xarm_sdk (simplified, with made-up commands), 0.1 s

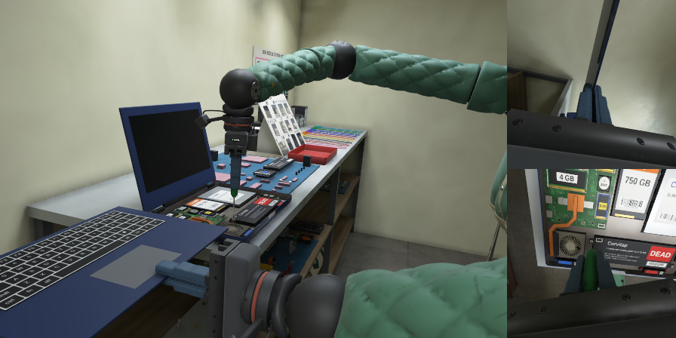R 735 224 107, 0 0 -100, 35 -94 0, 17. L 654 613 88, 100 0 0, 0 0 100, 3. Base. Camera 392 999 343, 35 -91 -23, -93 -37 6
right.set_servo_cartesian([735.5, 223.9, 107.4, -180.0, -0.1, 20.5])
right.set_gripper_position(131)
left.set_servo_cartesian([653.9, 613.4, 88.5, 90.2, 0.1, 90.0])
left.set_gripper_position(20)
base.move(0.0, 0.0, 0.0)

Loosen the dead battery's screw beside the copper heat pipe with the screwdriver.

right.set_servo_cartesian([735.0, 224.1, 103.6, -180.0, -0.1, 49.1])
right.set_gripper_position(0)
left.set_servo_cartesian([654.0, 613.2, 89.3, 89.6, 0.1, 90.0])
left.set_gripper_position(0)
